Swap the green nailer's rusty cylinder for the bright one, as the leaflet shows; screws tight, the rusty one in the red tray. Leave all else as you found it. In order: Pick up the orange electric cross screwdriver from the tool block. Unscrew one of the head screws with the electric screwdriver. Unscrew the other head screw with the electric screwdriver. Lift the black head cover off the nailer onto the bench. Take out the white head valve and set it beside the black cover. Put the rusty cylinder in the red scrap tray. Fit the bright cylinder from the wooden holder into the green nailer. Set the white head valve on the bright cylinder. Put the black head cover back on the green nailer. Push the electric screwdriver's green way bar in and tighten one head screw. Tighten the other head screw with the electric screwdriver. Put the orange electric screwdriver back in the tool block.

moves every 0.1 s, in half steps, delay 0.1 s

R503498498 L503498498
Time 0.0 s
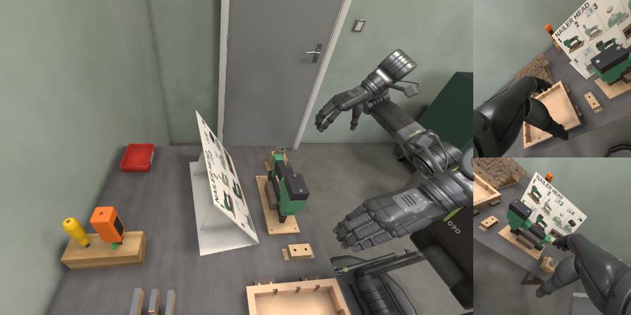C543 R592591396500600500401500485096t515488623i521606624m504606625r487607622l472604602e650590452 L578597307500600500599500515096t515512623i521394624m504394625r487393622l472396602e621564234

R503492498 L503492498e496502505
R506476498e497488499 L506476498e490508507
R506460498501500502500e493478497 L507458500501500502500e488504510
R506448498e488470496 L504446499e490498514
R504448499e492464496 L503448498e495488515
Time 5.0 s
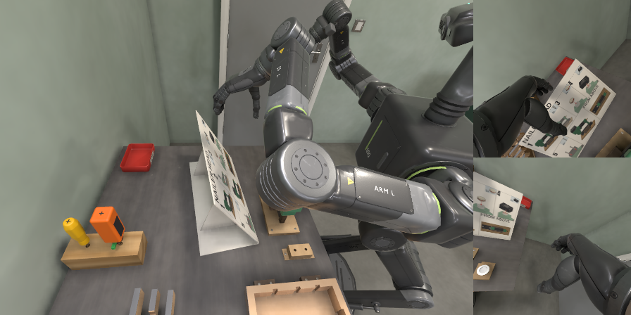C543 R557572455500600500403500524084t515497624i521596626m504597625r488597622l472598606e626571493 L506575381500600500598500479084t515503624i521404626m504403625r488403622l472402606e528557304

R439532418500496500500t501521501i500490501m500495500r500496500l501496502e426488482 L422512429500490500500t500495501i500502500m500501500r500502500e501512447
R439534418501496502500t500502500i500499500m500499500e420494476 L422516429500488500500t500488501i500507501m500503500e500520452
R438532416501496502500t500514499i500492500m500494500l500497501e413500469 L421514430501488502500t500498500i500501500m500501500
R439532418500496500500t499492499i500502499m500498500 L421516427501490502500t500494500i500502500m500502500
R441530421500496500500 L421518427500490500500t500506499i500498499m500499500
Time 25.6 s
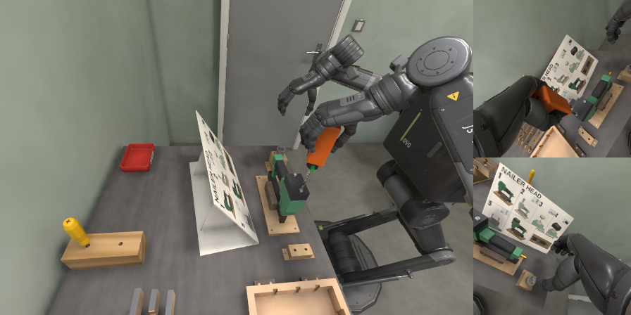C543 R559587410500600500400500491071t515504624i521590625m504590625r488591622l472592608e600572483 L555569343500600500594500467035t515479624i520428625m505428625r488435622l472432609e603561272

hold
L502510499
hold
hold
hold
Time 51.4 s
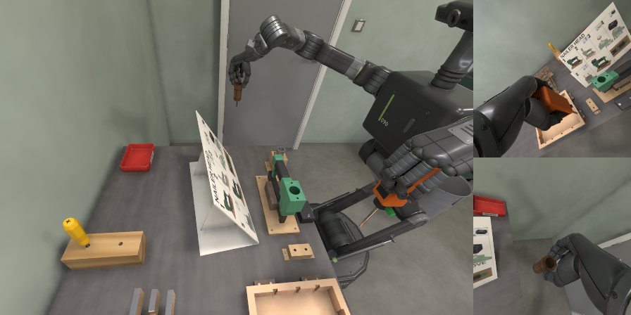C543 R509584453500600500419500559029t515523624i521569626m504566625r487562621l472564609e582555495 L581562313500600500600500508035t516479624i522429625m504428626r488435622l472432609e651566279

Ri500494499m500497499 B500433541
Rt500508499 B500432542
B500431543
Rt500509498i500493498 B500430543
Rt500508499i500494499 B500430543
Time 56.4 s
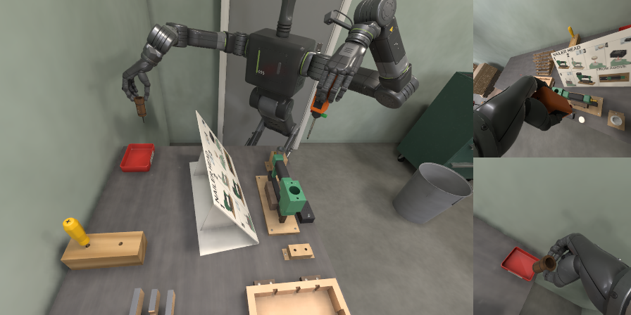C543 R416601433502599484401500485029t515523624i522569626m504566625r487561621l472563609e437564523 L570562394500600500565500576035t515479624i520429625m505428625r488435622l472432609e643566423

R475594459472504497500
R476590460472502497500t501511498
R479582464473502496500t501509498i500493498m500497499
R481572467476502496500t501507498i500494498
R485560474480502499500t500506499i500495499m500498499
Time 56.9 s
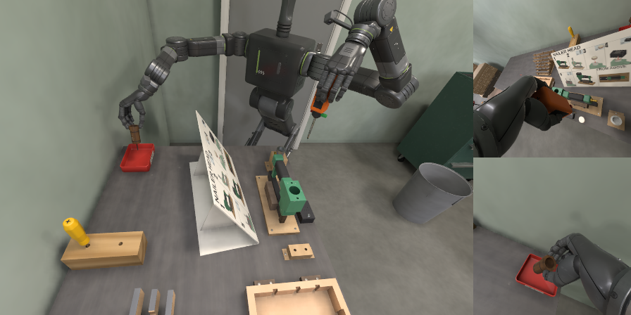C543 R410624421505592462401500488029t515523625i521569626m504566625r487561621l472563609e436578523 L570562394500600500565500576035t515479624i520429625m505428625r488435622l472432609e643566423

R488546482486502500500t500505499
R492524491490502499500t501510498i499494498
Rt501512498i499493498m501497499
hold
Rt501514497i500492498
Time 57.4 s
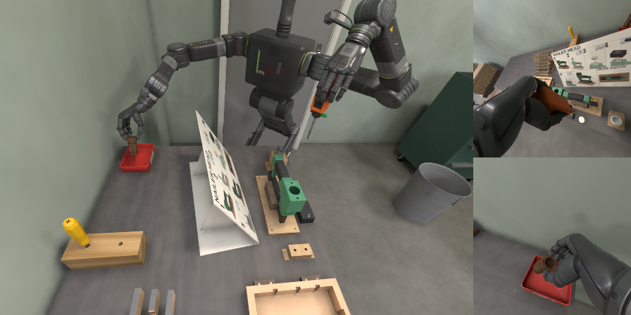C543 R408632417505588453401500489029t515523624i521569626m504566625r487561621l472563609e437585522 L570562394500600500565500576035t515479624i520429625m505428625r488435622l472432609e643566423

Ri500491498m500496499
R498510501
R496532498t501513497i499492498
R496548498
R497546499t501512498m500497499
R498536508501500502500t501511498
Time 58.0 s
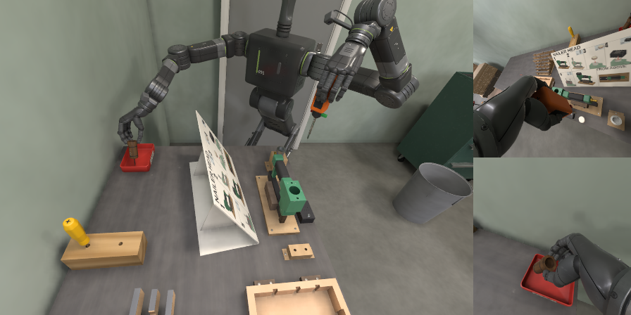C543 R407638416505588453401500489029t515523624i521569626m504566625r487561621l472563609e439588521 L570562394500600500565500576035t515479624i520429625m505428625r488435622l472432609e643566423

R499524520504500502500
R496520531506502501500
R496522534507500500500i500493499
R496524531510500501500t500511498
R498526525510500501500t500510498
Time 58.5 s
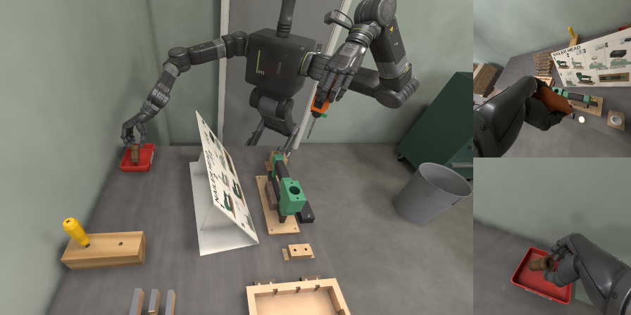C543 R407647422504590458401500489029t515523624i521569626m504566625r487561621l472563609e438591524 L571562394500600500565500576035t515479624i520429625m505428625r488435622l472432609e643566423

R498526523510500501500
R497528521507500500500t501508499i499493499
R499522517506500501500t501506499i499494499m500500501
R499512510t501505499
Rt501504499i500495498m500501500
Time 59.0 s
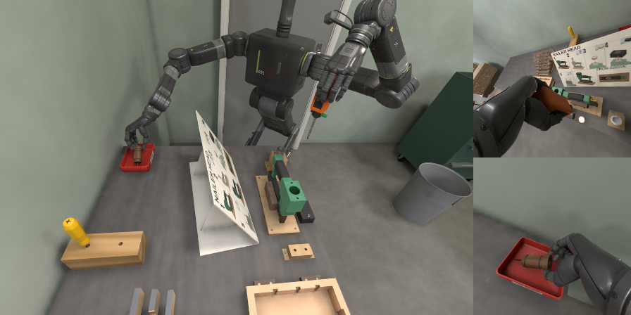C543 R406654427503593464401499489028t514524624i521570626m504564625r487561621l472563609e438593525 L570562394500600500565500576035t515479624i520429625m505428625r488435622l472432609e643566423

Rt501503500i500495499
hold
Rt501505499i500494499
Rt501506499m500499500
Rt501505499i500495499
Lt504459485m499515495
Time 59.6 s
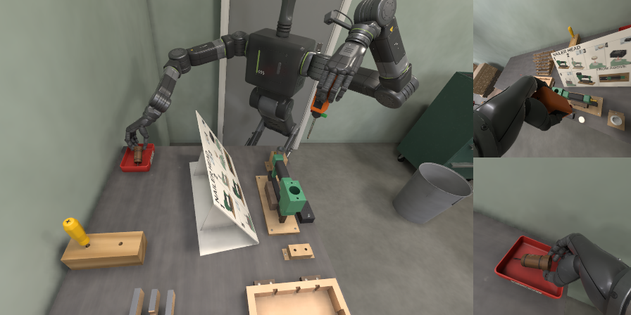C543 R406654427503593464401499489029t515523625i521569626m504565625r487561621l472563609e438593524 L570562394500600500565500576035t515479624i520429625m505428625r488435622l472432609e643566423

Rt501504499
Ri499496499m500501500
Rt501503499
Rt501505499
R501498502i500496499
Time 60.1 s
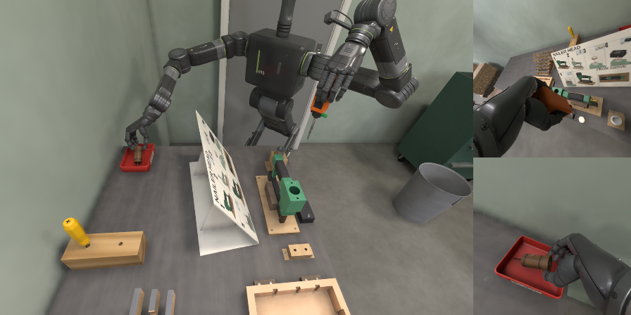C543 R406654427503593464401499489029t515522624i521569626m504565625r487561621l472563609e438593524 L570562394500600500565500576035t516479625i520429625m504429625r488435622l472432609e643566423

R501496502t500502500i500499500
Rt500499500i500501500r500501500l500501500
R499494503t500498500i500501500m500501500r500502500l500502500
R499492503t500498500i500502500m500502500r500503500l500503500
R499484503t500497500i500503500m500504500r500504500l500504500
R499476503t500493500i500508499m500510500r500511500l500512500 Lt503459485m501514495
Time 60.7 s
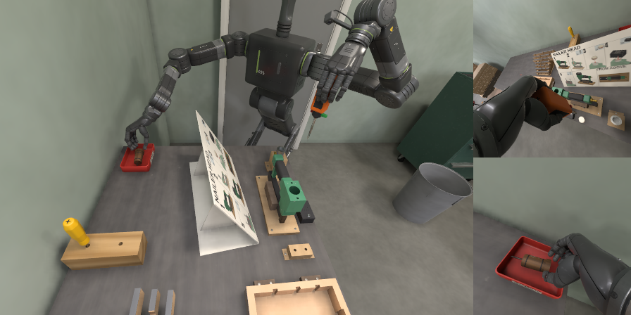C543 R406653427503593464401499489033t515521624i521571626m504566625r487563621l472565609e437592524 L570562394500600500565500576035t516479625i520429625m504429625r488435622l472432609e643566423

R499464503t500489500i500511499m500515500r500517500l500515500
R506456506502498499500t500486500i500514499m500518500r500522500l499521500
R528452520504486502500t500491500r500515500l501515500
R551456538509474506500i500506500r500509500
R566458550512466507500
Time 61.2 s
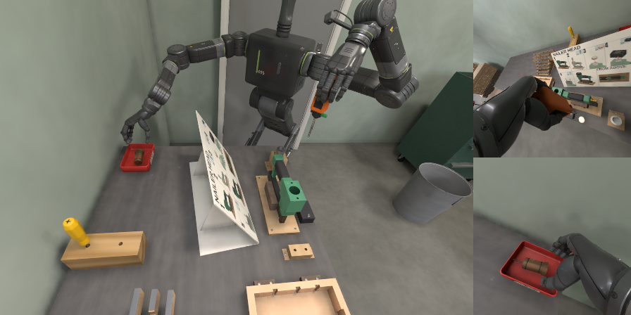C543 R408645428504594465401499486064t514507624i521586625m504585625r487585622l471588610e436588527 L570562394500600500565500576035t515479625i520429625m504428625r488435622l472432609e643566423

R572456551513464506500
R572454551514464507500
R573454550513464508500
R574456552512462507500
R574456552513462506500 Lt502459484
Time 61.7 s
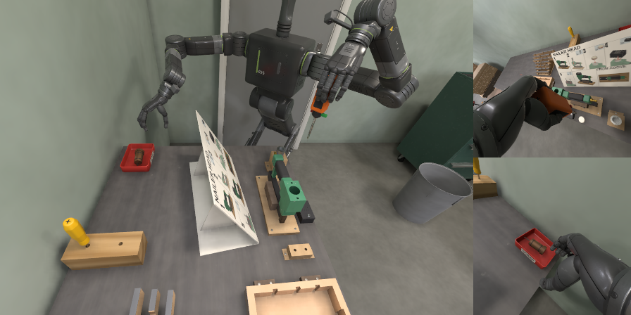C543 R428632442506597479412495453067t514506624i521588625m504587625r487588622l473588609e430580544 L570562394500600500565500576035t515479625i520429625m504428625r488435622l472432609e643566423

R573454550514464507500
R573454550514464507500
R574456552514462507500m500500501
R573456550513464506500
R566460545512468507500
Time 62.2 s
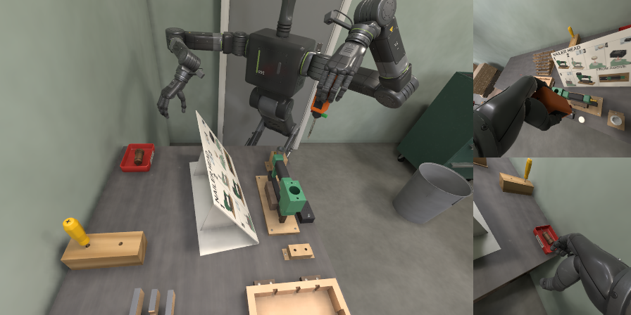C543 R447621456503600492432496426067t514506624i521588625m504588625r487588622l473588609e429573551 L570562394500600500565500576035t514479624i520429625m504428625r488435622l472432609e643566423

R557464539511472505500
R548472533509476503500
R536478526507482503500e500482507
R520486516504490502500e501484502
R506494506502496499500
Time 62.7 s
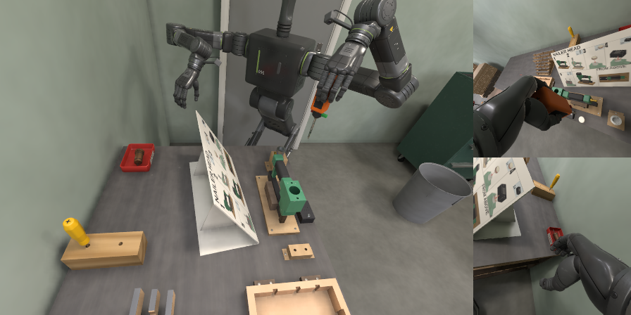C543 R459614464500600499449499414067t514506624i521588625m504587626r487588622l473588609e429570553 L570562394500600500565500576035t514479624i520429625m504428625r488435622l472432609e643566423

R501498502
hold
R499498503500500500500
B499502498
B494509493
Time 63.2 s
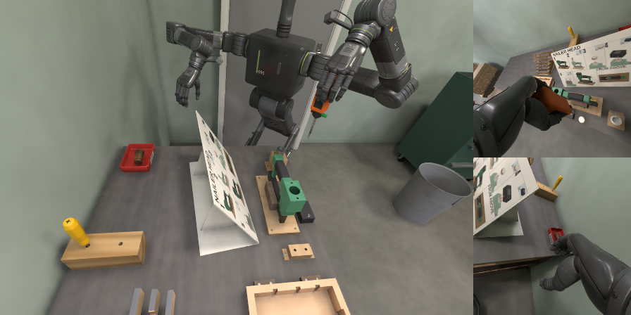C543 R460614465500600500450500413067t514506624i521588625m504587626r487588622l473588609e430569553 L570562394500600500565500576035t514479624i520429625m504428625r488435622l472432609e643566423

B487519486
B481529479
Lt505460484 B476538472
B472545467
B468550463
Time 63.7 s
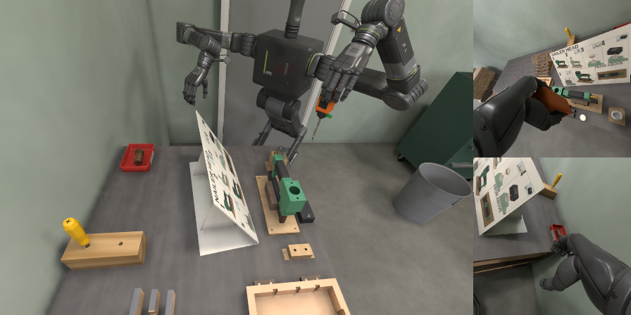C543 R472614472500600500444500417067t514506624i521588625m504587626r487588622l473588609e452568563 L577562393500600500570500571035t514479624i520429625m504428625r488435622l472432609e654566415

B467553461
B466555460
B466555460
B468551462
B471546465
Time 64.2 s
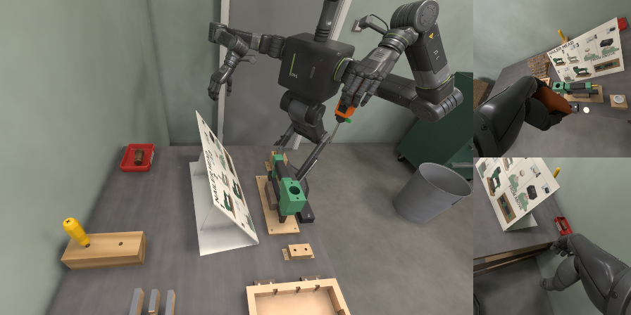C543 R497614481500600500433500426067t514506624i521588625m504587626r487588622l473588609e485569574 L590562389500600500579500561035t515479624i520429625m504428625r488435622l472432609e667566402

B475540470
B479533476
B485524483
B491513490
B497505496
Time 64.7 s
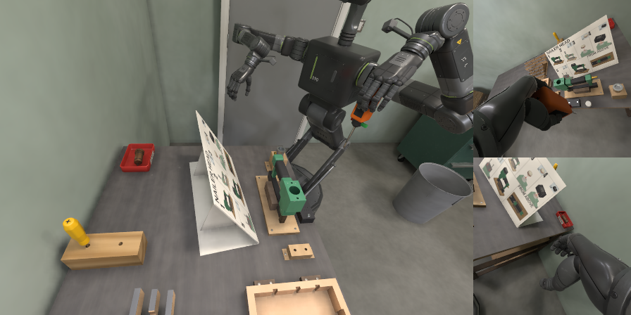C543 R517613486500600500426500433067t514506624i521588625m504587626r487588622l473588609e515569581 L600562385500600500585500552035t515479624i520429625m504428625r488435622l472432609e677566389

B500504497
B501510494
B501517489
B502524485
B502530481
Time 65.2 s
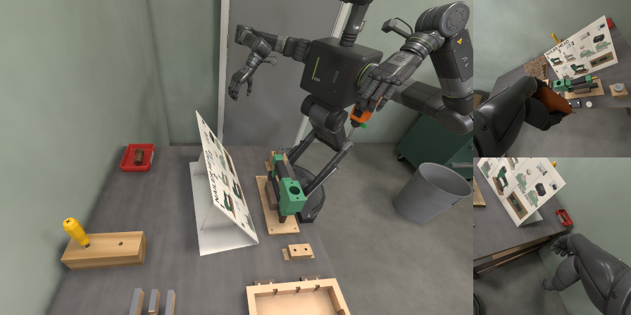C543 R517614486501600500424500435067t514506624i521588625m504587626r487588622l473588609e518569579 L598562383501600500586500551035t515479624i520429625m504428625r488435622l472432609e677566385

B502536478
B502541475
B503546471
B504550468
B504553466
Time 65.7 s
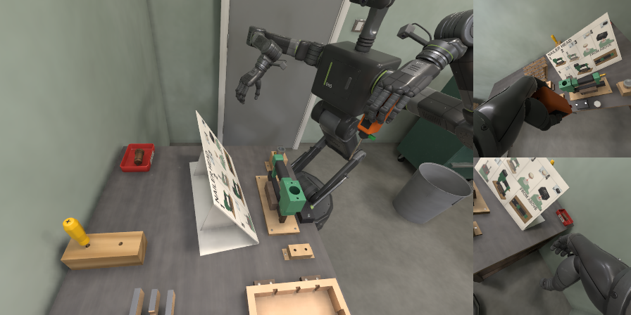C543 R527614479500600500419500442067t514506624i521588625m504587626r487588622l473588609e535569571 L598562369500600500590500543035t515479624i520429625m504428625r488435622l472432609e676566364

B504558463
B505561462
B505562461
B505564459
B505565459
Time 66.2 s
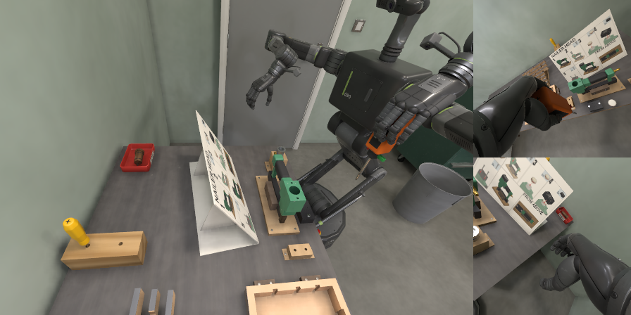C543 R539614466500600500411500454067t514506624i521588625m504587626r487588622l473588609e560569557 L593562347500600500596500530035t515479624i520429625m504428625r488435622l472432609e670566332

B505566458
B505565459
B505565459
B505563460
B505561462
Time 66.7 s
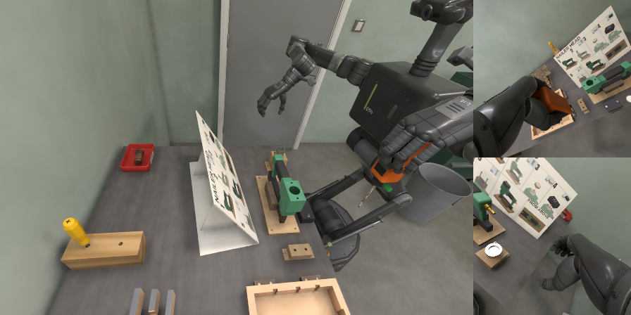C543 R550614450500600500405500468067t514506624i521588625m504587626r487588622l473588609e585569537 L585562324500600500599500514035t515479624i520429625m504428625r488435622l472432609e658566297

B505558463
B504555465
B504552467
B503547471
B503541474
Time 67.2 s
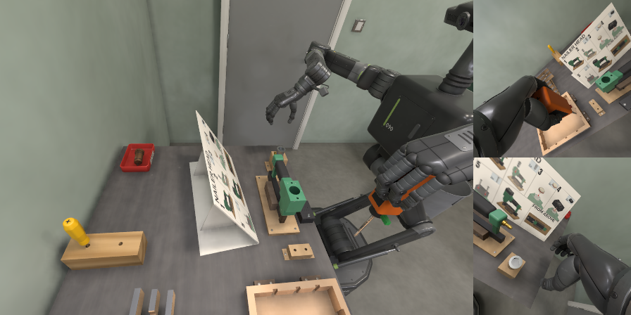C543 R557614435500600500402500482067t514506624i521588625m504587626r487588622l473588609e604569516 L574562305500600500600500500035t515479624i520429625m504428625r488435622l472432609e643566268

B502537476
B502531480
B501525484
B501519488
B501513492
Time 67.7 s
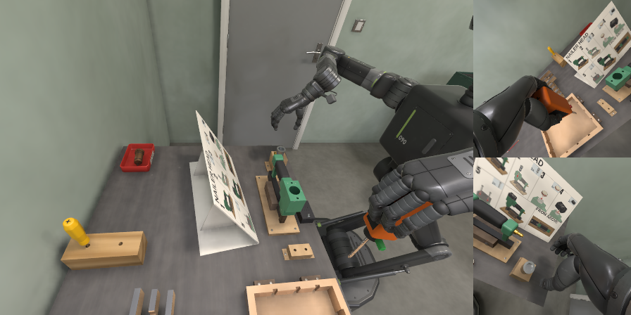C543 R560614425500600500400500490067t514506624i521588625m504587626r487588622l473588609e614569502 L567562294500600500600500492035t515479624i520429625m504428625r488435622l472432609e632566252

B500507496
hold
hold
hold
hold
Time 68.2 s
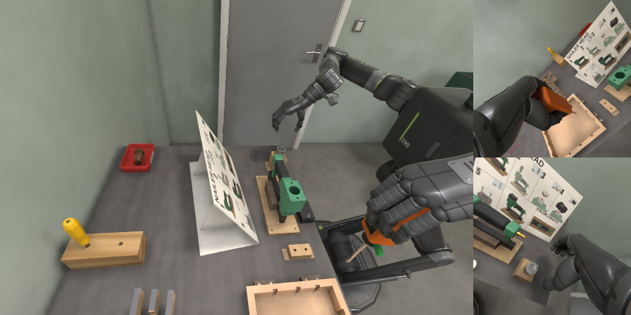C543 R561614424500600500400500492067t514506624i521588625m504587626r487588622l473588609e616569499 L565562293500600500600500490035t515479624i520429625m504428625r488435622l472432609e630566249

Lt503460485m500515495
hold
hold
hold
R503524501t501501500i500499500r500498500l499500500
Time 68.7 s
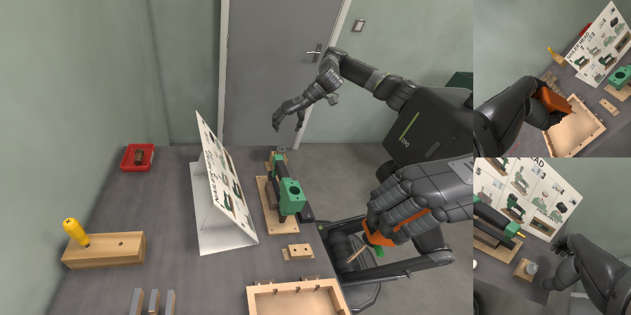C543 R561614423500600500400500492067t514506624i521588625m504587626r487588622l473588609e616569499 L565562292500600500600500491035t515479625i520429625m503428625r488435622l472432609e631566249

R505552497t501505500i500497500m500499499
R505564497t500502500m500498500
R503560498t500504500i500497500r500499500l500501499
R506552498500498500500t500499500i500499500
R506540498l500503499
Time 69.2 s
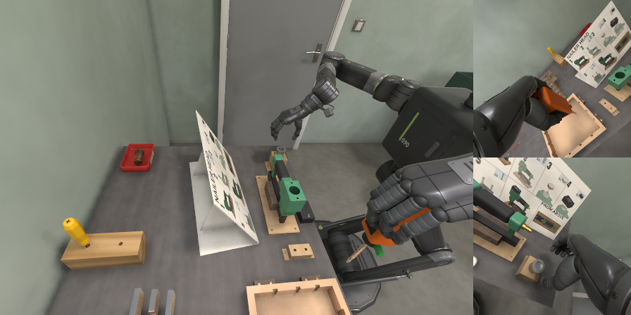C543 R561627422501600500400501491061t515509624i521585625m504586626r487586622l473586610e615575499 L565562292500600500600500491035t515479625i520429625m503428625r488435622l472432609e631566249

R504524499t500499500i500501500l499503499
hold
hold
hold
R497514502499500503500t500506500i500494500m500494500r500494500l499501499
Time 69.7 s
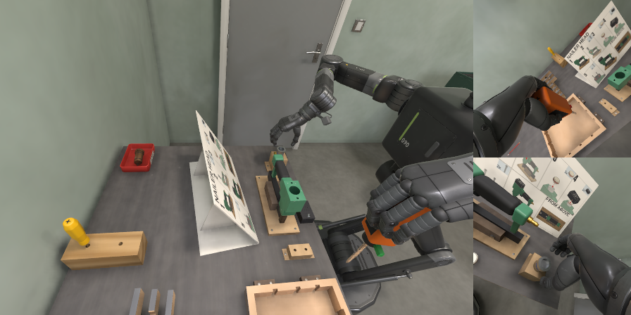C543 R562632422500600500400501491062t515508624i521585625m504585626r487586622l473585610e615577499 L565562292500600500600500491035t515479625i520429625m503428625r488435622l472432609e631566249

R492530503t500511500i500488500m500489500r500489500l499495499
R497532502t500512500i500488500m500488500r500488500
R499524503t500511500i500488500m500487500r500488500l500496498
R501514502t500509500i500495500m500494500r500495500l500494499
R503508501t500503500i500495500m500494500r500495500l500491500
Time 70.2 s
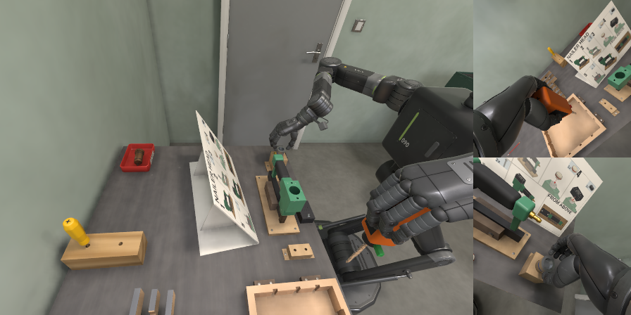C543 R560638422500600500400500491035t515521625i521571625m504571626r487572622l472579609e614580498 L565562292500600500600500491035t515479625i520429625m503428625r488435622l472432609e631566249

Rt500502499i500498499m500499499r500494500l500490500
Rt501512497i500492498m500497498
Rt502522494i500488497m500495498
Rt502523493i499487497
Rt503523493i499485496m501493498r500498500l500498500
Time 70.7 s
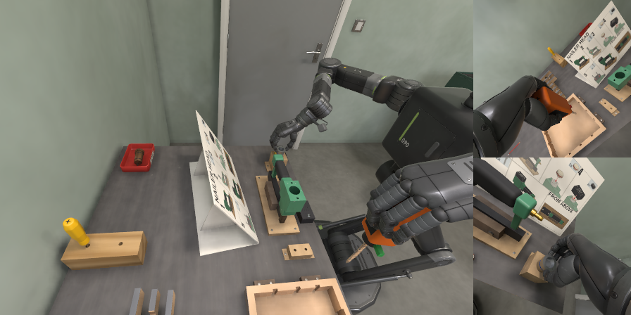C543 R561639422499600500400499491029t515524624i521570625m504568625r487565622l472568609e614581498 L565562292500600500600500491035t515479625i520429625m503428625r488435622l472432609e631566249

R501498502i499483496m501492498r500498500l500497500
Rt502521494 Lt502460485m501514495
Rt501518495i499485496m500493498
Rt501513497i499488498m500495499
Rt501512498i500490498m500496499
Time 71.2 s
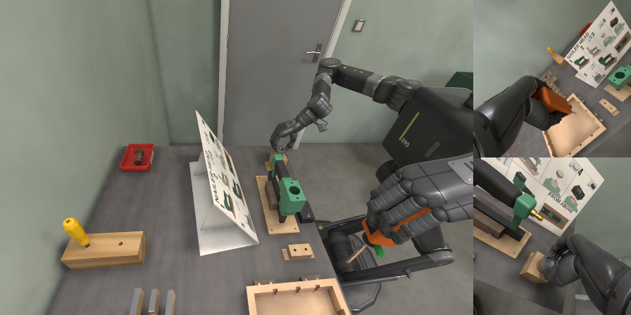C543 R561639422499600500400499491028t515525624i521570625m504567625r487563622l472565609e614581498 L565562292500600500600500491035t514479624i520429625m503428625r488435622l472432609e631566249

Rt501511498i500490498
R501494502t500510498i500491498m501497499
R501484502t500509498i499492498
R501470502t500508498i499493498m500498499
R503460501
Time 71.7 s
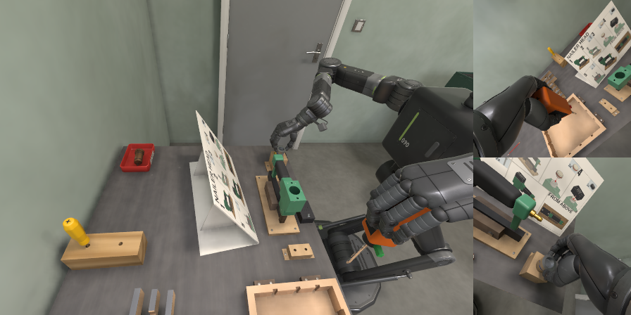C543 R560638422499600500400499491029t515524624i521570626m504566625r487563622l472565609e614580498 L565562292500600500600500491035t513479624i520429625m504428625r488435622l472432609e631566249

R503448501
R501436502t501511497e502466503
R501424502t501516496i500490498m501497499e502460503
R501414502t501519495i500488497m501496498e501458497 Lt505460485i501525492
R501412490t501522494i500486496m501494498
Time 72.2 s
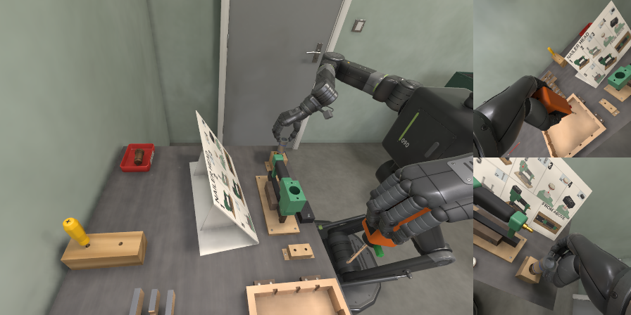C543 R560623422499600500400499491029t515524624i521570625m504566625r487563622l472565609e615573499 L565562292500600500600500491035t513479624i520429625m504428625r488435622l472432609e630566249

R500414471m500494498
R500418452i499485496m500493498r500499500l500499500
R496412443
R494410437t502520495i499486497m500494498
R496414431t502519495i499487497
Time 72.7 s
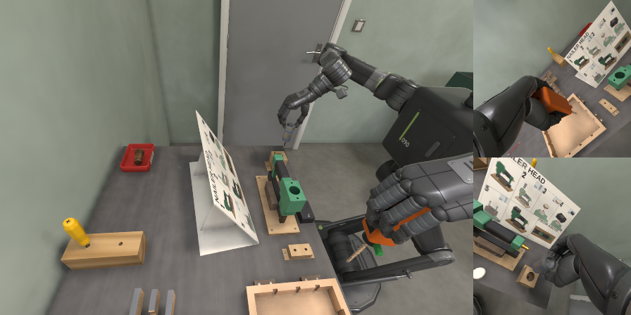C543 R560601414499600500400499491028t515525624i521569625m504566625r487562622l472564609e608562492 L565562293500600500600500491035t513479624i523429625m504427625r488435622l472432609e631566249

R496424424t502518496
R495434412t502515496i499489497m501495498e460448421
R494452403499500503500t501514497i499490498m501496499 Lt506460485i498524492m500516495
R494468399t501513497
R493482395t501512497
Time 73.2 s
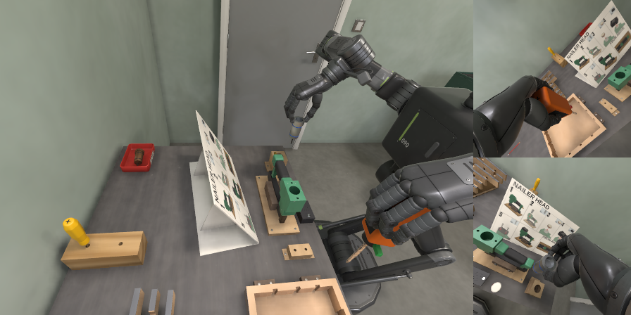C543 R558584392499600500400499491028t516524624i521569626m504566625r487562622l472564609e597549472 L565562292500600500600500491035t514479624i523429625m504427625r488435622l472432609e631566249

R493492395t500511498m500496499
R494500396t500510498i500491498
R496504395m500497499
R496518402i500492498
R495536415t500510498m500498499
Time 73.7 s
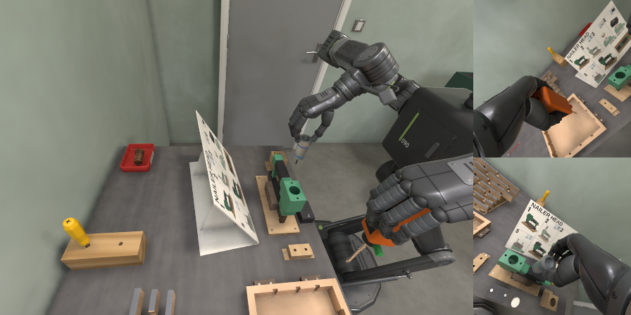C543 R556582364499600500400499491029t515523624i521569626m504566625r487562622l472564609e590545445 L565562292500600500600500491035t515479625i522429625m504428626r488435622l472432609e630566249

R496552443t500509498i499493498
R500558474
R501556494t501510498 Lt506459484m500515494
R503546501t501512497i500491498m500497499
R504530502498500501500t501514497
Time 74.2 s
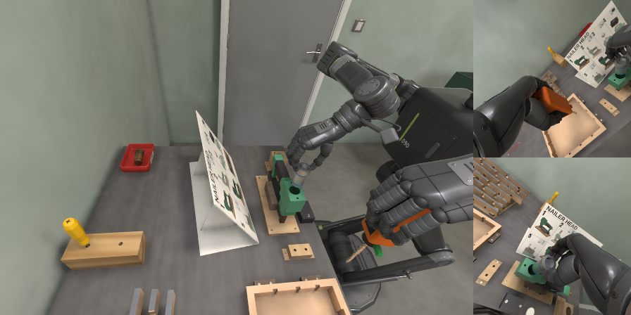C543 R555595350499600500400499491029t515523624i521569625m504566625r487562622l472564609e588550432 L565562292500600500600500491035t515479625i522429625m504428625r488435622l472432609e630566249

Rt501515497i500490498
Rm501496499
Rt501514497
Rt501513497
Rt501511498i499491498
